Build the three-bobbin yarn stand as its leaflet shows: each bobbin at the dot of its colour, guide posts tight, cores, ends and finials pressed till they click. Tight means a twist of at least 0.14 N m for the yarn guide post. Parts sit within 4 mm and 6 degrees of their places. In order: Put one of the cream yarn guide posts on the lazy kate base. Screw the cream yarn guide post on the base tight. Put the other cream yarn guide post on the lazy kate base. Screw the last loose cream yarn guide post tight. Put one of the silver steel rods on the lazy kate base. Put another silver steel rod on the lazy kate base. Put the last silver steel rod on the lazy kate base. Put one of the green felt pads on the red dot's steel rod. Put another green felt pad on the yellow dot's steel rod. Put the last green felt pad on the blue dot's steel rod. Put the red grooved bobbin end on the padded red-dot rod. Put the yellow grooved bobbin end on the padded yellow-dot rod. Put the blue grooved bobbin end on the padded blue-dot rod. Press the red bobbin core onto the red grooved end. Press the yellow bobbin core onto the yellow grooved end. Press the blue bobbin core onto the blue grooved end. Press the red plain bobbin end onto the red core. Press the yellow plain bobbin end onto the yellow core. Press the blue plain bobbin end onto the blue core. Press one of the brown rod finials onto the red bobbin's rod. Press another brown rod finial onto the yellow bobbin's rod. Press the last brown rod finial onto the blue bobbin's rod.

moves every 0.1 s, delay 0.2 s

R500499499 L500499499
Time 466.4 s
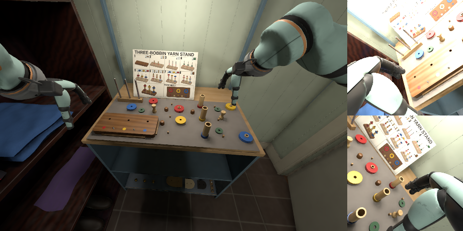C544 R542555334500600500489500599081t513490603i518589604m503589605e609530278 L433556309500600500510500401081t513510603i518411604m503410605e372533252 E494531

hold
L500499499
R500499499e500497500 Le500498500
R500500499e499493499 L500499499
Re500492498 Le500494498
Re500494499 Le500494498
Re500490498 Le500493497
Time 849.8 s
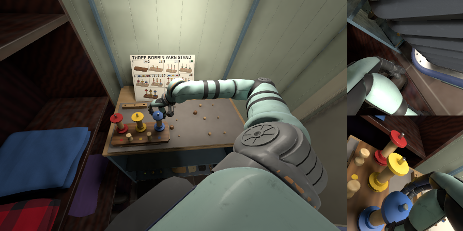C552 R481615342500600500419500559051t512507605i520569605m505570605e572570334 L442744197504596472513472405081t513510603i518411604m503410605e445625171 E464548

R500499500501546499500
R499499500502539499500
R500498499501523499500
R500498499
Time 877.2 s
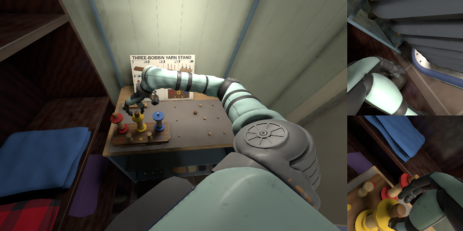C552 R457604340499600500400499490041t512513604i520565605m506567605e552570340 L442744197504596472513472405081t513510603i518411604m503410605e445625171 E464548

R545503524500496500500t501500500
R546510525500496499500
R544516524500496499500
R542519524500496500500
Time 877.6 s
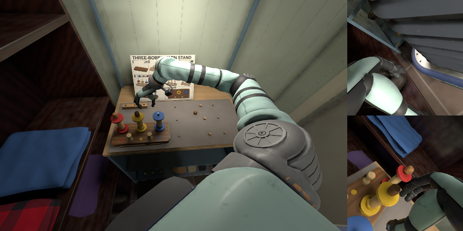C552 R473604348499600500401499486043t512512604i520566605m506567605e568567336 L442744197504596472513472405081t513510603i518411604m503410605e445625171 E464548

R542520523500496499500
R542521523500496499500
R541522523500496500500
R541522523501496499500
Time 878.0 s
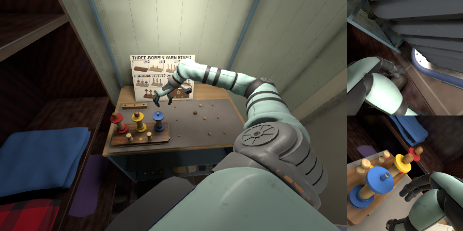C552 R494614361499600500402499479043t513512604i520566605m506567605e579568331 L442744197504596472513472405081t513510603i518411604m503410605e445625171 E464548

R541522523501496499500
R541522522500496499500
R541522522500496499500
R539521522501496499500
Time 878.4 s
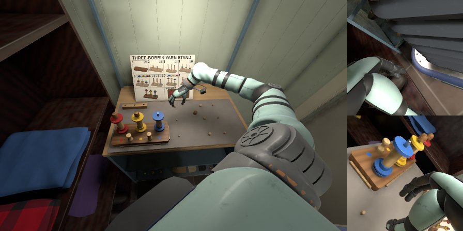C552 R513625371499600500404499473043t513512604i520566605m506567605e583572327 L442744197504596472513472405081t513510603i518411604m503410605e445625171 E464548

R535519520501497499500
R530516517500497499500
R524513513
R519510510501498499500
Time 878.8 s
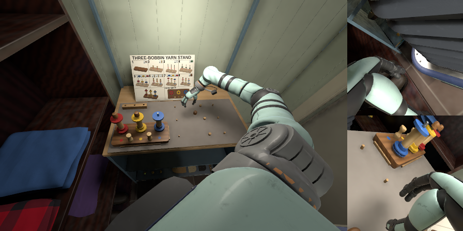C552 R529634380499600499405499467043t513512604i520566605m506567605e580576327 L442744197504596472513472405081t513510603i518411604m503410605e445625171 E464548

R510504506
hold
hold
hold
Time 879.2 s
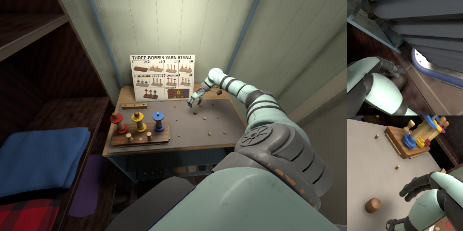C552 R535637383499600500406499466043t513512604i520566605m506567605e578577328 L442744197504596472513472405081t513510603i518411604m503410605e445625171 E464548

R503504488
R507510479
R506515482
R503518489
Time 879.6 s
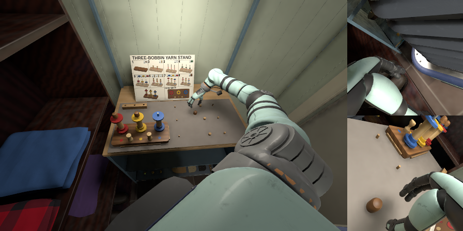C552 R537640379500600500406500466043t513512604i520566605m506567605e583578324 L442744197504596472513472405081t513510603i518411604m503410605e445625171 E464548

R501517495
R499513498
R499506499
hold
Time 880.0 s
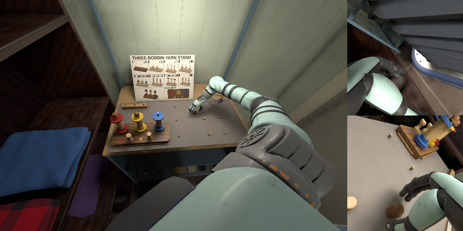C552 R537648376499600500406499466043t513512604i520566605m506567605e582582323 L442744197504596472513472405081t513510603i518411604m503410605e445625171 E464548

hold
hold
Rt500505500i500495500m499496500
hold
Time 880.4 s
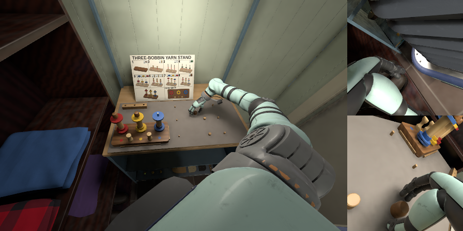C552 R537649376500600500406500466043t513512604i520566605m506567605e582582323 L442744197504596472513472405081t513510603i518411604m503410605e445625171 E464548

Rt500505500i500495500m500496500
Rt500504500i500495500m500496500
Rt500504500i500495500m500496500
Rt500504500i500496500m500496500
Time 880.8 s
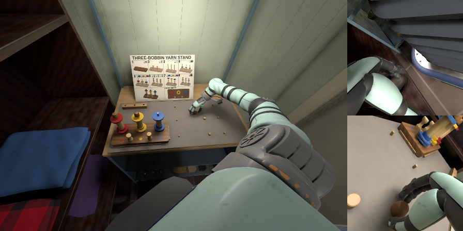C552 R537649376500600500406500466033t513516604i520561605m505563605e582582323 L442744197504596472513472405081t513510603i518411604m503410605e445625171 E464548

Rt500504500i500495500m500496500
Rt500504500i500495500m500496500
Rt500504500i500495500m500496500
Rt500504500i500495500m500496500
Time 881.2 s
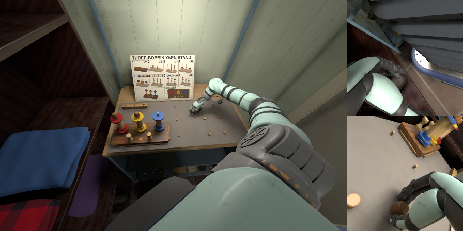C552 R537649376500600500406500466023t513521604i520555605m505558605e582582323 L442744197504596472513472405081t513510603i518411604m503410605e445625171 E464548

Rt500499500i499500500m500496500
Rt500504499i499498499m500499500
Rt500511497i499496498m500497498
Rt501517495i499493498m500495498
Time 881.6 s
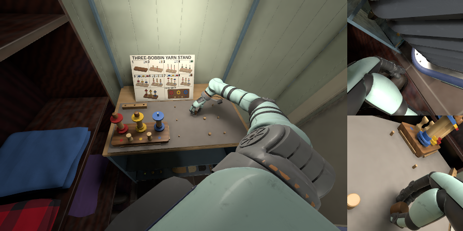C552 R537648376500600500406500466020t513521605i520553606m505555605e582582323 L442744197504596472513472405081t513510603i518411604m503410605e445625171 E464548

Rt501516495i499493498m500494497
Ri499492498m500493497
Rm499492497
hold
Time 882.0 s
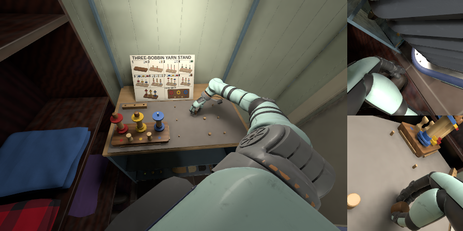C552 R537649376500600500406500466016t513525604i520552605m506555605e582582323 L442744197504596472513472405081t513510603i518411604m503410605e445625171 E464548

hold
R500495499
R499490499
R494481497
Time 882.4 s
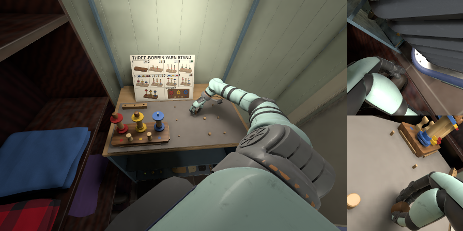C552 R537648376500600500406500466015t513525604i520550605m504555605e582582323 L442744197504596472513472405081t513510603i518411604m503410605e445625171 E464548

R488474494
R477470488
R466469484
R461469482
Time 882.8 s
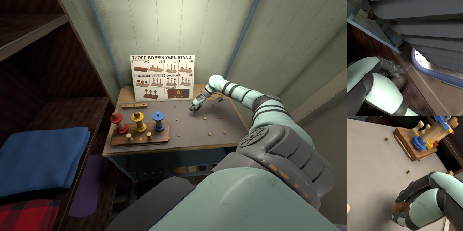C552 R533640375500600500406500466015t513525604i520549605m504555605e586577323 L442744197504596472513472405081t513510603i518411604m503410605e445625171 E464548

R459470481
R459470480
R459469481
R459470481
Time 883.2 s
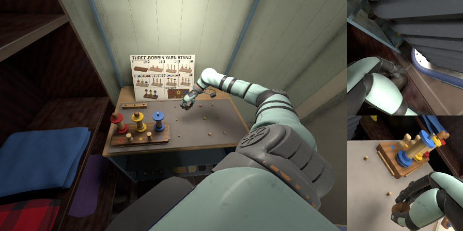C552 R516627367500600501406501466015t513525604i520550605m504555605e585572325 L442744197504596472513472405081t513510603i518411604m503410605e445625171 E464548

R458471480
R458473480
R458475481
R462479482
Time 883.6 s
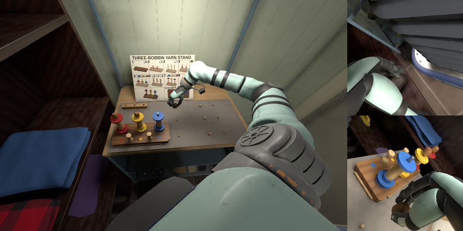C552 R498614359500600500406500466015t513525604i520550605m504555605e578569330 L442744197504596472513472405081t513510603i518411604m503410605e445625171 E464548

R467482484
R473486487
R480490489
R489494493
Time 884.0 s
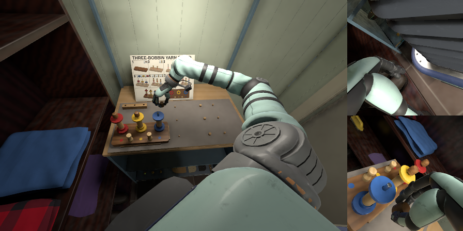C552 R482606352500600500406500466015t513525604i520550605m504555605e569568335 L442744197504596472513472405081t513510603i518411604m503410605e445625171 E464548

hold
hold
hold
hold
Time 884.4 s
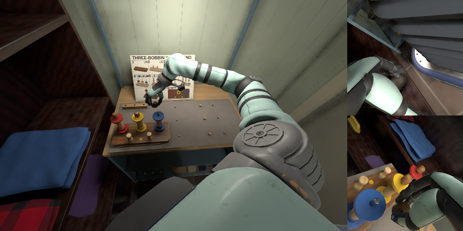C552 R478605350500600500406500466015t513525604i520550605m504555605e567569336 L442744197504596472513472405081t513510603i518411604m503410605e445625171 E464548

R503499491
R507499484
R508500482
R507501484
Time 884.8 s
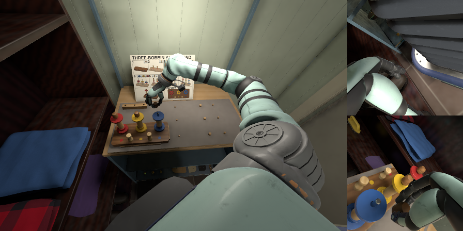C552 R480605346500600500406500466015t513525604i520550605m504555605e570568335 L442744197504596472513472405081t513510603i518411604m503410605e445625171 E464548

R504502489m501491496
R502504494
R501504497
R500504499
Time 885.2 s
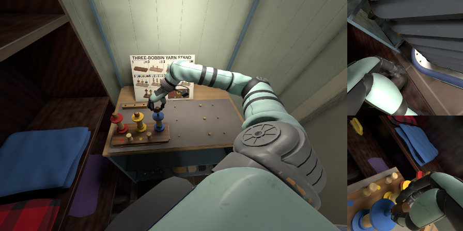C552 R481606342499600500406500466015t513525604i520550605m505555605e572568334 L442744197504596472513472405081t513510603i518411604m503410605e445625171 E464548

R500504499
R500503499
hold
hold
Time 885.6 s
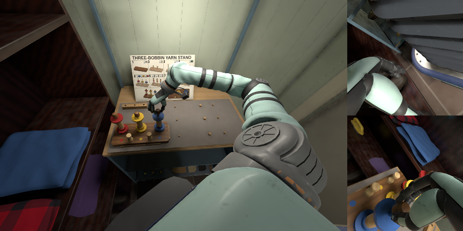C552 R482609341500600500406500466015t513525604i520550605m505555605e572570333 L442744197504596472513472405081t513510603i518411604m503410605e445625171 E464548

hold
R500500499
R500502498
R500503498
R500502499
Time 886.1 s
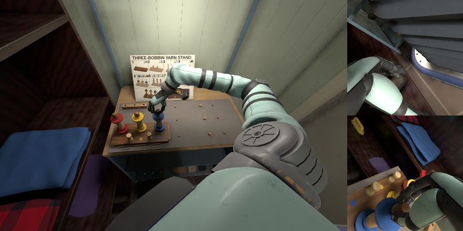C552 R482610341500600500406500466015t513525604i520550605m505555605e572570333 L442744197504596472513472405081t513510603i518411604m503410605e445625171 E464548

R499501499
hold
R500500499
hold
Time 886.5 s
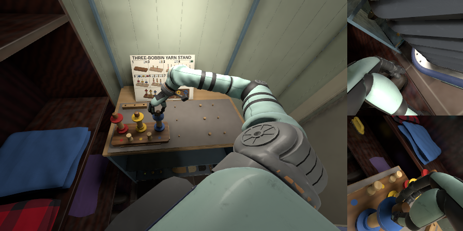C552 R481611341500600500406500466015t513525604i520550605m505555605e572571333 L442744197504596472513472405081t513510603i518411604m503410605e445625171 E464548

hold
R500499499500501500500t501510498i499496499m500493498
R500499499500502500500t500504499i500499499m500498499
R500499500500502500500t500499500i500501500m500501500
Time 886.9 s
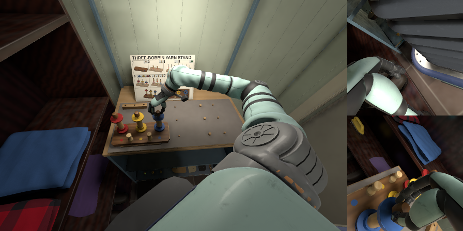C552 R481611341499600500406500466015t513525604i520550605m505555604e572571333 L442744197504596472513472405081t513510603i518411604m503410605e445625171 E464548

Ri500502500m500501500
R500499499500501500500t500499500i500502500m500502500
R500498499t500498500i500503500m500502500
R500495499500501500500t500494500i500507500m500506500
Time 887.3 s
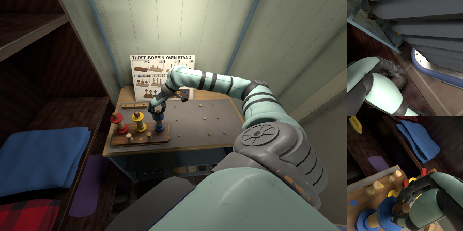C552 R481611341499600500405499468019t512523604i520551605m505557605e573571333 L442744197504596472513472405081t513510603i518411604m503410605e445625171 E464548

R500491499500500500500t500489500i500514500m500510500
R501482500500499500500t500491500m500508500
R503472502m500504500
R511464506500504500500
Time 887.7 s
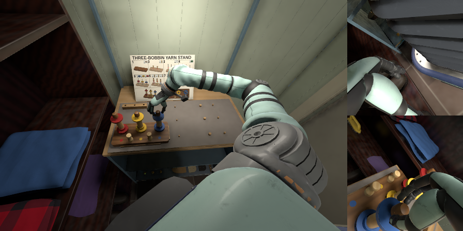C552 R481609341499600500405499469035t512516604i520561605m505565605e573568334 L442744197504596472513472405081t513510603i518411604m503410605e445625171 E464548

R519459511500510500500
R524458514500514500500
R525460516500515500500
R523465514500514499500
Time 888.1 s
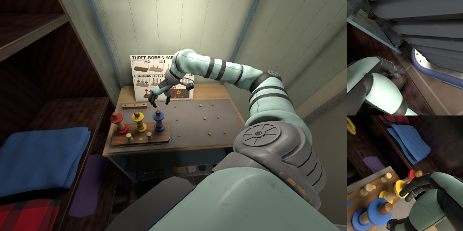C552 R488593345499600500402499478042t512512604i520566605m505567605e580556331 L442744197504596472513472405081t513510603i518411604m503410605e445625171 E464548

R519469512500512499500
R515475510500510500500
R512481508500508500500
R506489504
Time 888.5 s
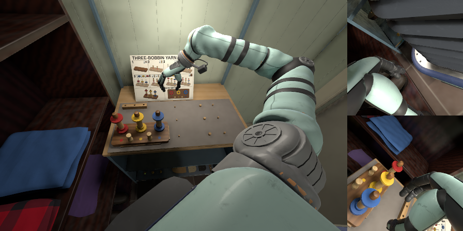C552 R497578352500600500400500499042t512512604i520566605m505567605e587544326 L442744197504596472513472405081t513510603i518411604m503410605e445625171 E464548

R502495501500501500500
hold
R499499499
hold
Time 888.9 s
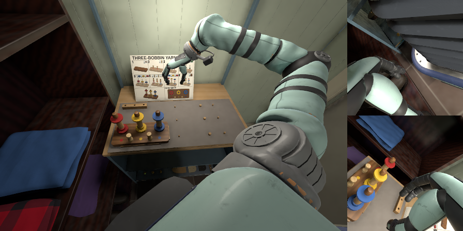C552 R500574354499600500400499504042t512512604i520566605m505567605e588542325 L442744197504596472513472405081t513510603i518411604m503410605e445625171 E464548

hold
hold
hold
hold
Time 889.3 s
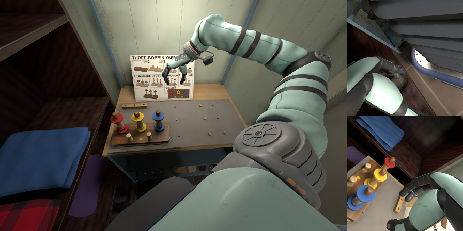C552 R500575353499600500400499504042t512512604i520566605m505567605e588542325 L442744197504596472513472405081t513510603i518411604m503410605e445625171 E464548

hold
hold
hold
hold
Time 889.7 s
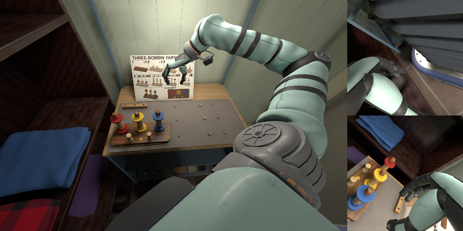C552 R500575353499600500400499504042t512512604i520566605m505567605e588542325 L442744197504596472513472405081t513510603i518411604m503410605e445625171 E464548

done
